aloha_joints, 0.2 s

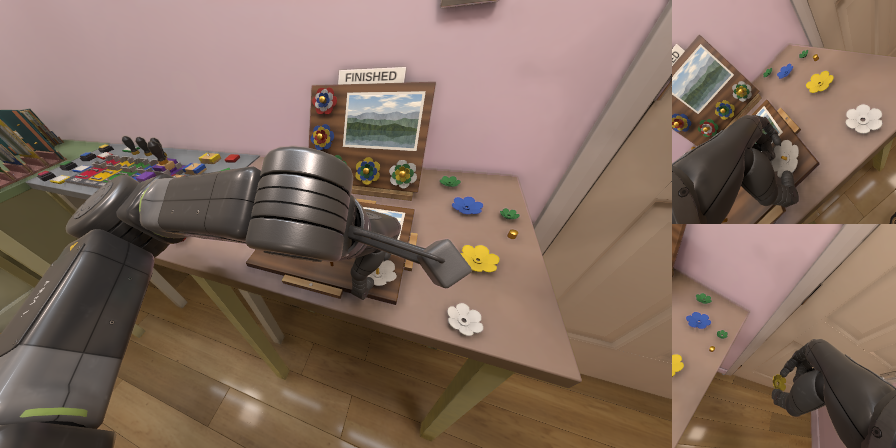R joints 138 54 -77 108 -96 105 -118, 510 -256 1025, 0 0 -100, 98 -21 0, 10, tips 15 30 124, 15 66 125, 7 44 70, -10 41 63, -21 40 57. L joints 111 37 -70 131 70 -98 77, 451 74 867, 0 0 -100, -97 22 0, 26, tips 15 -18 107, 16 -75 107, 6 -44 73, -10 -40 64, -22 -39 58. Torso joints 103. Base. Head 20 26. Camera 234 31 1171, 68 31 -67, 33 -94 -10
[1.930, 0.639, -1.222, 2.289, 1.216, -1.713, 1.336, 0.27, 0.015, -0.018, 0.107, 0.016, -0.075, 0.107, 0.006, -0.044, 0.073, -0.010, -0.040, 0.064, -0.022, -0.039, 0.058, 2.402, 0.937, -1.340, 1.881, -1.670, 1.831, -2.051, 0.11, 0.015, 0.030, 0.124, 0.015, 0.066, 0.125, 0.007, 0.044, 0.070, -0.010, 0.041, 0.063, -0.021, 0.040, 0.057, 0.103, 0.000, 0.000, 0.000, 0.350, 0.449]

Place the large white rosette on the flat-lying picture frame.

[1.928, 0.641, -1.224, 2.289, 1.212, -1.712, 1.336, 0.31, 0.015, -0.015, 0.109, 0.015, -0.078, 0.108, 0.006, -0.044, 0.072, -0.010, -0.040, 0.064, -0.021, -0.039, 0.058, 2.402, 0.937, -1.340, 1.881, -1.670, 1.831, -2.051, 0.09, 0.015, 0.031, 0.124, 0.015, 0.065, 0.124, 0.007, 0.044, 0.070, -0.010, 0.041, 0.063, -0.021, 0.040, 0.057, 0.104, 0.000, 0.000, 0.000, 0.348, 0.449]
